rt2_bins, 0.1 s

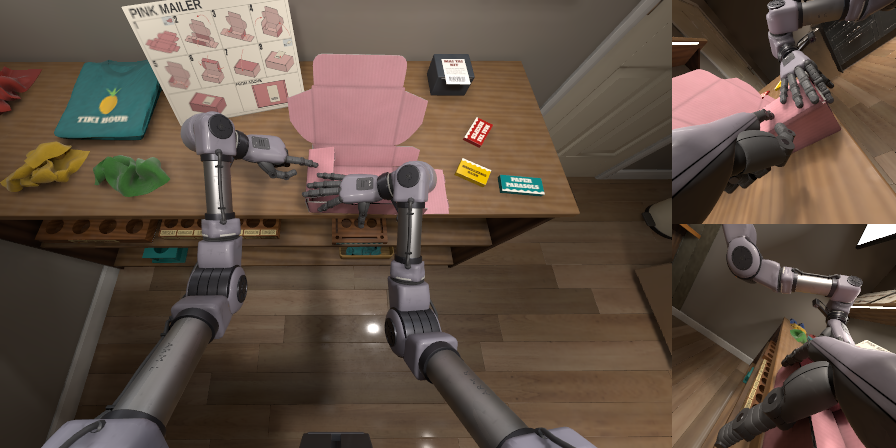R 507 -13 893, 1 38 -93, 4 93 38, 96, tips 53 -14 117, 26 102 125, 5 154 102, -20 146 97, -46 128 77. L 603 146 920, 5 -14 -99, -21 97 -15, 0, tips 42 -84 85, 30 -142 98, 5 -40 64, -11 -37 58, -27 -36 55. Base. Head 0 69. Camera 216 0 1526, 36 0 -93, 0 -100 0

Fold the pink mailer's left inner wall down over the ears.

0 128 128 128 128 128 128 0 128 128 128 128 128 128 128 128 128 128 130 125 128 126 130 134 137 124 128 117 133 255 128 128 128 129 129 130 128 128 128 128 128 128 128 128 128 128 128 128 128 128
